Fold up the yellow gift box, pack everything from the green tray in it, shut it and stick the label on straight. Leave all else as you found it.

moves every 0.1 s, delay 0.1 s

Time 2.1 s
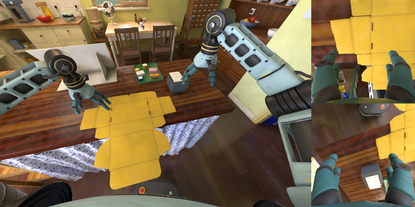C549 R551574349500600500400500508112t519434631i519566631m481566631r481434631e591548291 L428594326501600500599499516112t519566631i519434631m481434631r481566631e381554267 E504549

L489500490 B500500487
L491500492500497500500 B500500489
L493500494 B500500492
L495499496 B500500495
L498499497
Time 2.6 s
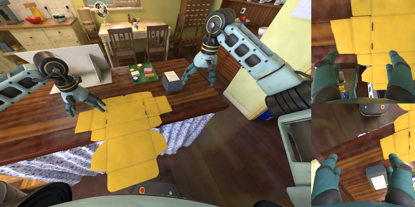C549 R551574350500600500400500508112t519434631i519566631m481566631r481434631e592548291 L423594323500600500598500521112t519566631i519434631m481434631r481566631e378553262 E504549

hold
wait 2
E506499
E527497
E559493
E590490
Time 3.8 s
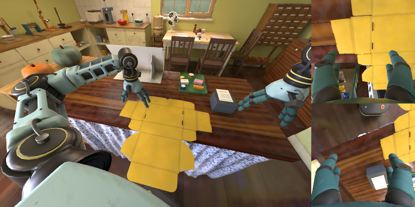C545 R605575307500600500418500557112t519434631i519566631m481566631r481434631e610549236 L480595349501600500595500468112t519566631i519434631m481434631r481566631e411554319 E534546

hold
hold
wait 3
Lt500501500i500499500m500499500r500501500
Lt500507497i500493497m500493497r500507497
Lt500517491i500483491m500483491r500517491
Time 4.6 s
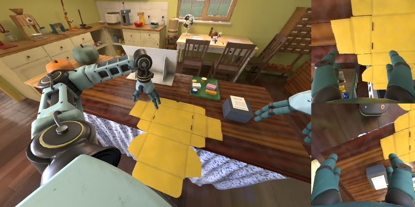C545 R610575299500600500422500563112t519434631i519566631m481566631r481434631e610549228 L489596350501600500592500461112t519567631i519433631m481433631r481567631e418554325 E539545

Lt500524485i500476485m500476485r500524485
Lt500521485i500478484m500478484r500522484
Lt500513489i500485488m500485488r500515488
hold
hold
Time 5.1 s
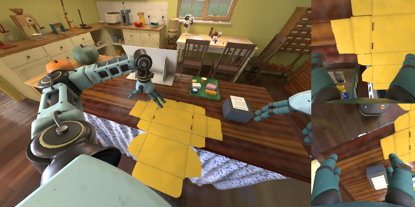C545 R610575299500600500422500563112t519434631i519566631m481566631r481434631e610549228 L489596350501600500592500461112t519593614i519408615m481408615r481592614e418554325 E539545

hold
L496503503500485500500t500494504i500506504m500506504r500494504
L493507508500470500500i500506504m500506504r500494504
L490510512500459500500t500494504i500506504m500506504r500494504
L489511513500457500500i500503502m500503502r500497502
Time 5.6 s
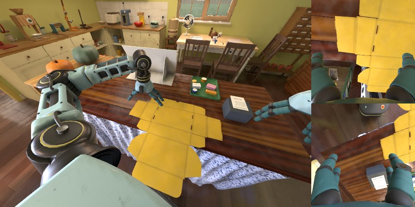C545 R610575299500600500422500563112t519434631i519566631m481566631r481434631e610549228 L488597352501600500598499482112t519587618i519412618m481412618r481588618e417554325 E539545

L489511513500457500500t500493505i500510507m500510507r500490507
L490511513500457500500t500499500i500501500m500501500r500499500
L489510513500456500500t500501499
L490510513500456500500m500496497
L489510513500456500500
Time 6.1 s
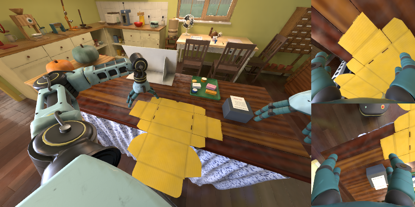C545 R610575299500600500422500563112t519434631i519566631m481566631r481434631e610549228 L483602359501600500588499547112t519584620i519416620m481416620r481584620e415554323 E539545

L489511512500457500500i500498499r500502499
L489510513501457500500
L490510512501459501500
L493506508500471501500
L497503503
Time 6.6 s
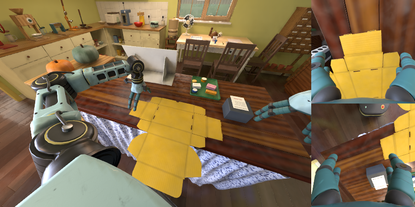C545 R610575299500600500422500563112t519434631i519566631m481566631r481434631e610549228 L479607365501600500541500591112t519585619i519414619m481414619r481586619e414555322 E539545

L499500500500496500500
hold
L500499498
hold
hold
L501499498
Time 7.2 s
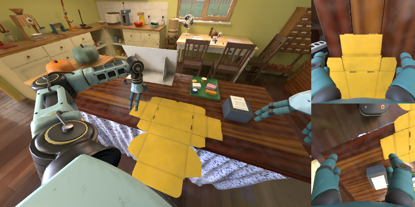C545 R610575299500600500422500563112t519434631i519566631m481566631r481434631e610549228 L478608365501600500534500594112t519585619i519414619m481414619r481586619e414555322 E539545

L501498497
hold
hold
hold
L498512497t500497502i500504503m500505503r500496503
L497525496i500505503r500495503
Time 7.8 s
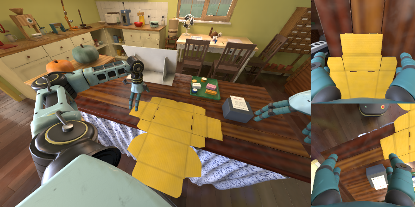C545 R610575299500600500422500563112t519434631i519566631m481566631r481434631e610549228 L478607365501600500535500594112t519585619i519414619m481414619r481586619e414555322 E539545

L496532495500499500500t500497502i500504502m500504502r500496502
L497531495t500497502i500504503m500505503r500496503
L498525496t500501499i500499499m500501500r500501499
L499519497t500496502i500506503m500507504r500494503
L500515498t500501499i500498498m500499499r500502498
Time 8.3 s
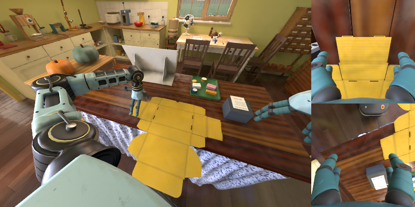C545 R610575299500600500422500563112t519434631i519566631m481566631r481434631e610549228 L477620364501600499534500594112t519581622i519419622m481420622r481581622e414556321 E539545

L500513499t500500499i500499499m500498499r500501499
L500509499t500501499
hold
Lt500501500
hold
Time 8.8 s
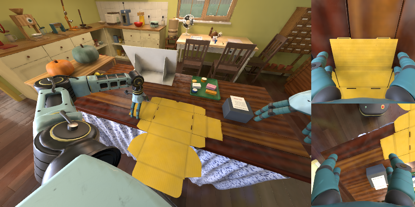C545 R610575299500600500422500563112t519434631i519566631m481566631r481434631e610549228 L477625364501600500534500594112t519581621i519419621m481419622r481582621e414557321 E539545

hold
L499501499
L499503499501500500500
L498504499
L498504499501499501500
hold
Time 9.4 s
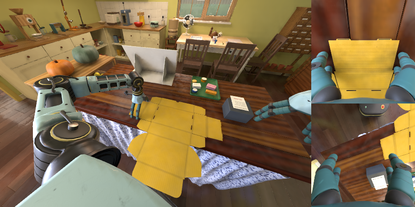C545 R610575299500600500422500563112t519434631i519566631m481566631r481434631e610549228 L477626364501600500534500594112t519582621i519418621m481418621r481582621e414557321 E539545

hold
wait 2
L500499499t500495503i500506504m500505503r500494504
L500497499
hold
Lt500495504i500505504m500505504r500495504
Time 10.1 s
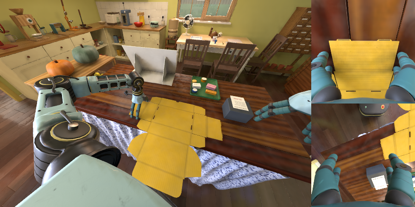C545 R610575299500600500422500563112t519434631i519566631m481566631r481434631e610549228 L476626364500600501533500594112t519579623i519420622m481420622r481580623e414557322 E539545

Lt500496503m500504503
Lt500498501i500504502r500496502
Lt500496501i500508503m500507503r500492503
Lt500499500i500505502m500504502r500495502
Lt500493503i500511505m500510505r500489505
hold
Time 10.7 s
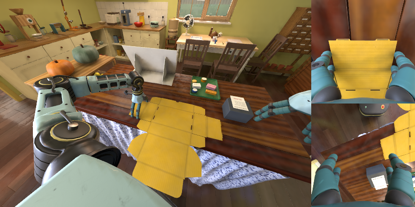C545 R611575299500600500422500563112t519434631i519566631m481566631r481434631e610549228 L476625364500600501533500594112t519574626i519425625m481424625r481575625e414557322 E539545

hold
L501502506500504500500m500509504
L502503515500508500500
L502504523500511500500t500496502
L503504529500513500500t500497502i500510505r500492504
L504504534500517500500e521508514
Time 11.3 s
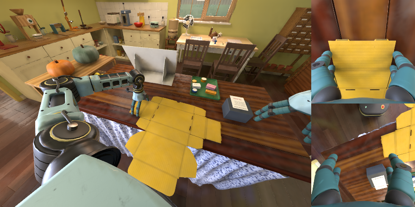C545 R611575299500600500422500563112t519434631i519566631m481566631r481434631e610549229 L477625370500600500541500591112t519572627i519425625m481424625r481574626e416559324 E539545

L505504538501520500500e524507515
L506504538501521500500
L508504536501522500500m500509504
L509504531501522500500
L510505528501522500500
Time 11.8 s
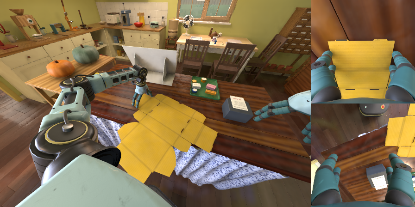C545 R611575299500600500422500563112t519434631i519566631m481566631r481434631e610549229 L480625385500600499566501575112t519571628i519425626m481426626r481573627e426562330 E539545

L511505525501522500500i500507503m500505503r500495502
L511505523501523500500t500501500i500505502m500503502r500497501
L512505520501523500500t500503499i500501501m500499500r500502499
L513505517501523499500
L514505514501523499500t500502499i500501501m500501501
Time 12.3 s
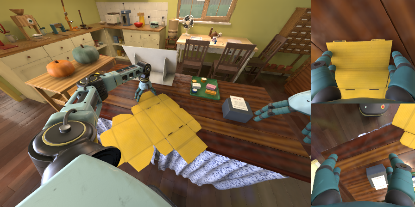C545 R611575299500600500422500563112t519434631i519566631m481566631r481434631e610549229 L485625395499600499587501549112t519572627i519424626m481425626r481571628e438564335 E539545

L515504511501523500500
L517504508501523500500i500506503r500499501
L520504505501522500500i500505502r500501500
L523504502501522499500
L525504498501523499500
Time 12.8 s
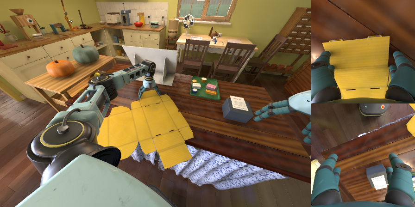C545 R611575299500600500422500563112t519434631i519566631m481566631r481434631e610549228 L492625399499600500598501518112t519574627i519422625m481423625r481574627e448564336 E539545

L527504494501523500500
L530503491501523500500
L532503489500523499500
L532503486500523499500
L532504484500523500500
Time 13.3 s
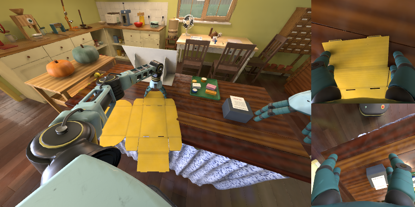C545 R611575299500600500422500563112t519434631i519566631m481566631r481434631e610549228 L504625397500600501599501485112t519574627i519423624m481422625r481575626e455565337 E539545

L532504482500523500500
L533504481500523500500
L533504479500522499500
L532504477499522500500
L531504475499522500500
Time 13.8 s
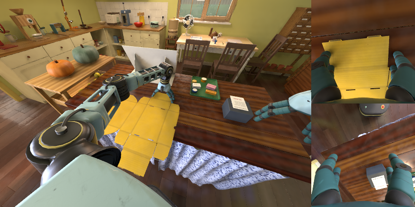C545 R610575299500600500422500563112t519434631i519566631m481566631r481434631e610549228 L517625389500600501589501454112t519574627i519423624m481422625r481575626e461565337 E539545

L530504473499522500500
L528504472500521500500
L524504473500519500500
L520504475500517500500
L514504482499512500500
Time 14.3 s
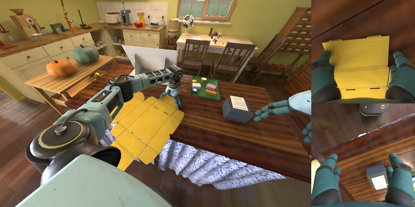C545 R610575299500600500422500563112t519434631i519566631m481566631r481434631e610549228 L529625379500600501571501429112t519574626i519423625m481422625r481575626e465566336 E539545

hold
hold
hold
L500501498m500504502r500498500
L500498498t500502499i500502501m500502501r500500499
L498498501499497499500t500505497i500498499m500499499r500504497
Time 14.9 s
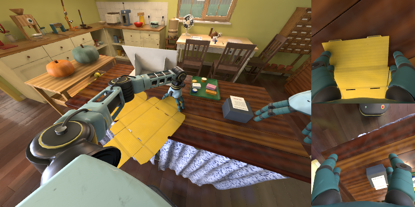C545 R610575299500600500422500563112t519434631i519566631m481566631r481434631e610549228 L532625375500600501565501424112t519574627i519423625m481422625r481575626e466566336 E539545

L496498504499493498500t500507495i500496497m500496497r500507496
L494499506498491498500i500495496m500496496r500506496
L494500506498491498500i500496497m500496496r500504497
L496504504499493498500m500498498
L498507501t500495504i500505504m500506504r500494504
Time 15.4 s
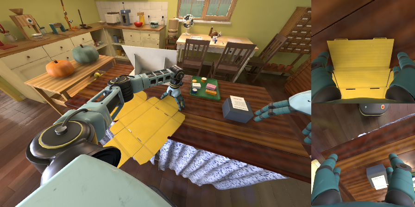C545 R610575299500600500422500563112t519434631i519566631m481566631r481434631e610549227 L530625377501600499572498431112t519581622i519419622m481419622r481581622e465566336 E539545

Lt500495504i500505504m500506504r500495504
L499501499500500500500t500495504i500505503m500505504r500495504
Lt500497502i500506504m500506504r500497502
Lt500495502i500507504m500505503r500495503
Lt500493503i500511505m500509504r500490504
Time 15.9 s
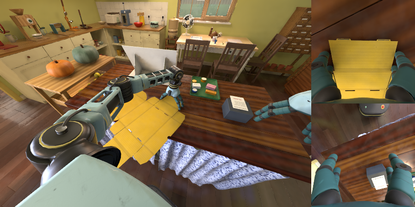C545 R610575299500600500422500563112t519434631i519566631m481566631r481434631e610549228 L530626378502600499574498433112t519576625i519420623m481420623r481577625e465566336 E539545

L500502498
Lt500494503i500511506m500510505r500491504
hold
Li500509505
L501503498
L505503493499504500500
L509504488499508500500
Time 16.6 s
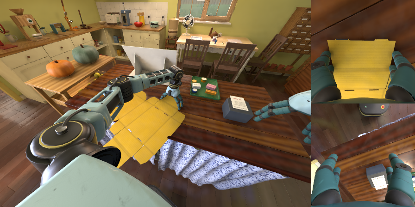C545 R610575299500600500422500563112t519434631i519566631m481566631r481434631e610549228 L530625378502600499574498433112t519572628i519423625m481422624r481573627e465566336 E539545

L513504483499511500500t500498501i500508504m500508504r500495502
L515504480499513500500t500499500i500507503m500506503r500497501
L517504476499515500500i500505503m500505503r500498501
L519504473499517500500t499500500i500505502m500504502r500499501
L519504470499519500500t500497501i500509504m500508504r500495502
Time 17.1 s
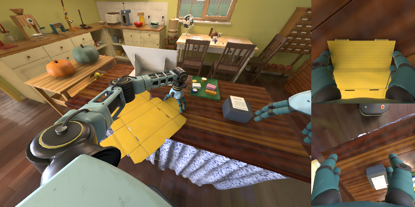C545 R610575299500600500422500563112t519434631i519566631m481566631r481434631e610549228 L535626372502600499563498423112t519572627i519422624m481421623r481574626e467567336 E539545

L518503469499520500500t500496502i500511505m500511505r500492503
L516504467499519500500
L514504466499519500500
L512504465499519500500
L510504465499519500500
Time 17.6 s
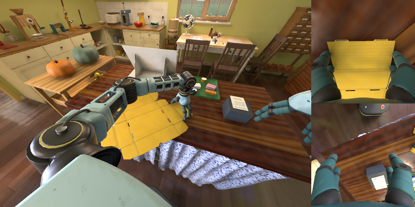C545 R610575299500600500422500563112t519434631i519566631m481566631r481434631e610549228 L543626359501600498540498408112t519572627i519423624m481422624r481573626e470567335 E539545

L508504465499520500500
L507504464499519500500
L505504463499519501500
L503504463499519501500
L500504464499519501500
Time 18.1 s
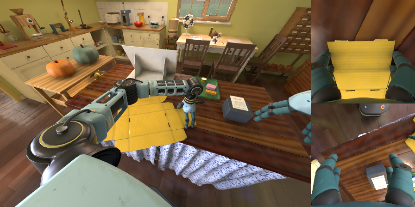C545 R610575299500600500422500563112t519434631i519566631m481566631r481434631e610549228 L547626345501600498513498401112t519572627i519423624m481422624r481573626e470568335 E539545

L498505464499519500500
L496505465499519500500
L494505465499519501500
L493505468499518501500
L492505470499517501500
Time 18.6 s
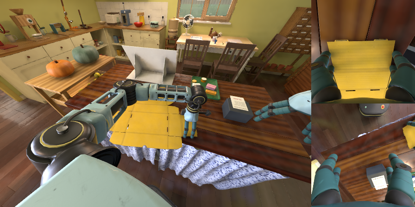C545 R610575299500600500422500563112t519434631i519566631m481566631r481434631e610549228 L546626330500600498486498401112t519572627i519423624m481422624r481573626e469569335 E539545

L492505474499515501500
L492505477499513501500
L494504484
hold
L498504496499502500500
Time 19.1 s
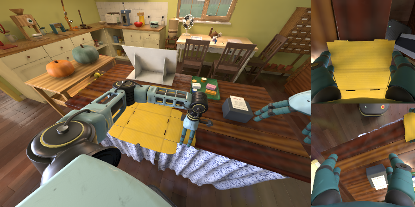C545 R610575299500600500422500563112t519434631i519566631m481566631r481434631e610549228 L543626320499600498467498406112t519572627i519422624m481422624r481573626e468569335 E539545

Lt499498501i500511505m500510505
hold
L498503497t500498501i500508504m500508504r500494503
L498496497t500499500i500503501m500503501r500498501
L499487498m500502501r500500501
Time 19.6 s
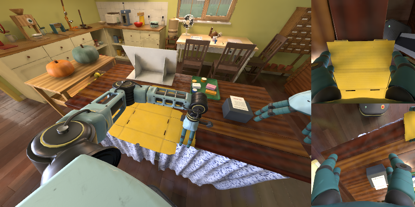C545 R610575299500600500422500563112t519434631i519566631m481566631r481434631e610549228 L543626320500600498466498406112t518572627i519422624m481422624r481573626e468569335 E539545

L499473499t500496502i500508504m500507504r500494503
L500460500501499500500t500496502i500508504m500506504
L500448500t500496502i500508504m500507504r500493503
L500441500502498500500t500498502i500504504m500505504r500498502
L501438500502498500500t500498502i500501502m500501502r500498502
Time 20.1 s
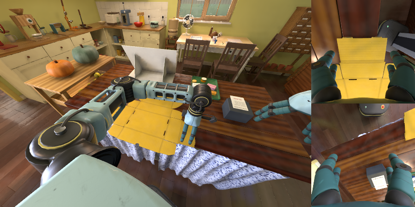C545 R610575299500600500422500563112t519434631i519566631m481566631r481434631e610549228 L543613319500600499466499406112t519568629i519431628m481429627r481568629e468565336 E539545

L501440500501498500500i500502502m500502501e507465502
L500458500t500497501i500501500r500496502e506470501
L500478499t500500501i500502501m500503501r500499500e504482500
L499494499t500501500m500502502e502494500
hold
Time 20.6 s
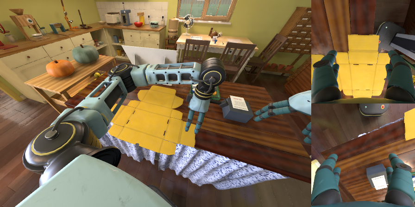C545 R610575299500600500422500563112t519434631i519566631m481566631r481434631e610549228 L543592320500600500468500405112t519565631i519433630m481432630r481565631e470553337 E539545

Lm500501501r500501500
L499500499501500500500
hold
hold
hold
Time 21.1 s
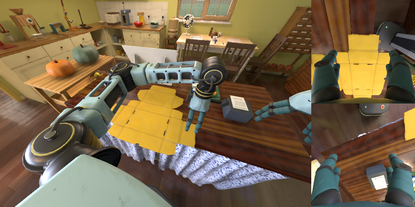C545 R610575299500600500422500563112t519434631i519566631m481566631r481434631e610549228 L543591320500600501468501405112t519566631i519434631m481434631r481566631e470552337 E539545

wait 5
R499499499 L499499499
R499495499e499496502 L499495499e501495500
R499488499e499489502 L499488499e501489500
R499483499e499483502 L499483499e501484500
R499484499e499484501 L499484499e501485500
Re500490501 L499490499
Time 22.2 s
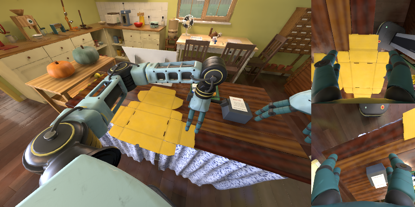C545 R610575299500600500422500563112t519434631i519566631m481566631r481434631e610549228 L543591320500600501468501405112t519566631i519434631m481434631r481566631e470552337 E539545

Re499496502 Le501497500
R499499499
Re499501502 Le502504500
hold
hold
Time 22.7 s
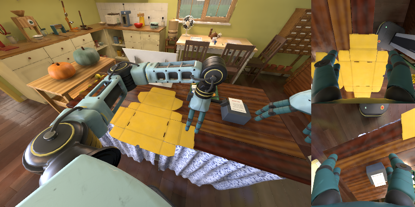C545 R610574299500600500422500563112t519434631i519566631m481566631r481434631e610549228 L543591320500600501468501405112t519566631i519434631m481434631r481566631e470551337 E539545

B500501501
B501508510
B502520525
B503532541
B503542555
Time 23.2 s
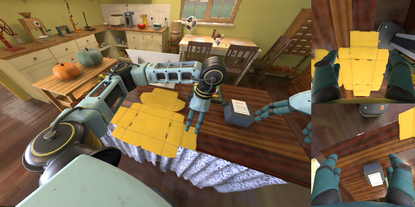C544 R610575299499600501422499563112t519434631i519566631m481566631r481434631e608549230 L543591320499600501468501405112t519566631i519434631m481434631r481566631e468552339 E539545

B503549564
B504552567
B504551565
L501499496500500500500 B503547559
B502538549
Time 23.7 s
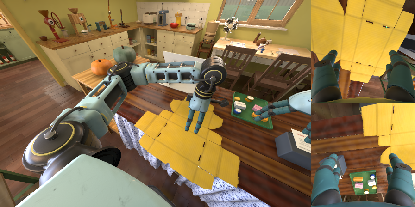C545 R610575298500600500422500563112t519434631i519566631m481566631r481434631e610549227 L543591319500600501468501405112t519566631i519434631m481434631r481566631e471552336 E539545

B502527536
B502514519
hold
hold
hold
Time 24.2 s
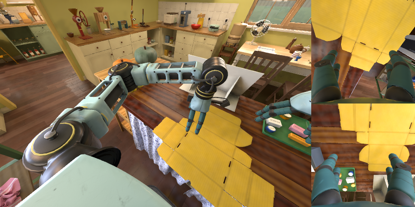C545 R611575298500600500422500563112t519434631i519566631m481566631r481434631e612549226 L544591319500600500468500405112t519566631i519434631m481434631r481566631e473552335 E539545

hold
hold
hold
hold
L501499498
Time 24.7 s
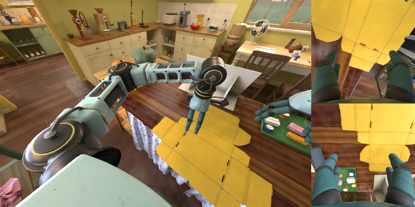C545 R610575299500600500422500563112t519434631i519566631m481566631r481434631e610549227 L543592320500600500468500405112t519566631i519434631m481434631r481566631e471552336 E539545

hold
hold
hold
E497501
E480504
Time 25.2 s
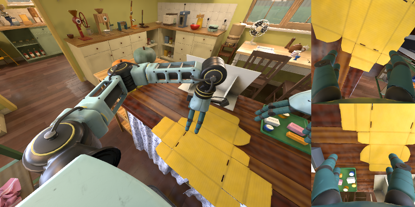C545 R610575299500600500422500563112t519434631i519566631m481566631r481434631e610549228 L543591320500600500468500405112t519566631i519434631m481434631r481566631e470552337 E539545

E449511
E416518
E392523
E385525
E397523
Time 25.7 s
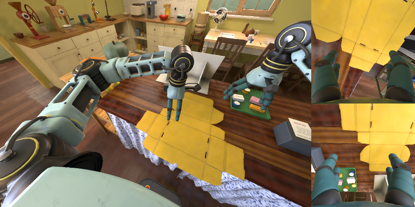C548 R585574328500600500407500538112t519434631i519566631m481566631r481434631e606548260 L515590329500600500497500400112t519566631i519434631m481434631r481566631e440551324 E522549

E426516
hold
hold
hold
hold
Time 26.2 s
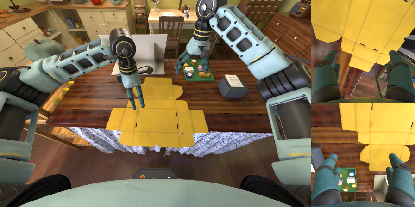C553 R542572354500600500400500500112t519434631i519566631m481566631r481434631e587546298 L477589328500600500535500406112t519566631i519434631m481434631r481566631e410549296 E500554

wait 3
L501500498
L504501496499498497500
L511502492496494492500e497501499
L519503486492489486500e494501497
L528502480487483480500e493503496
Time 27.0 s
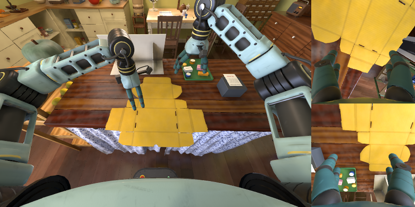C553 R542572354500600500400500500112t519434631i519566631m481566631r481434631e586546299 L478589327503600499538498407112t519566631i519434631m481434631r481566631e409549295 E499554

L537498474481476474500e490506494
L544491470473468469500e487506492
L549479470465461466500e485508490
L551465475455454464500e483508488
L549451486444447463500e480508485
